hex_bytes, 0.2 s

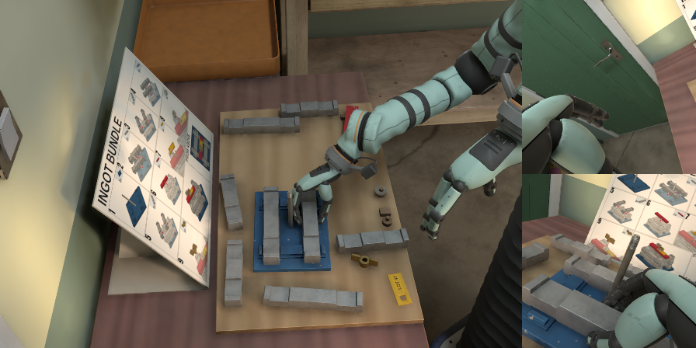R 46 917 716, -7 88 -47, -100 -6 3, 25, tips 12 21 104, 18 58 105, 4 59 105. L 208 560 446, 0 100 0, 84 0 54, 81, tips 13 10 103, 18 -89 104, 3 -90 105. Base. Camera 962, -4 74 67, 100 5 0

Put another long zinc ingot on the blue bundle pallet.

7E7802829800800800E1D800800800800800800800800800800800800800800800000800800800800800800800800800800800800
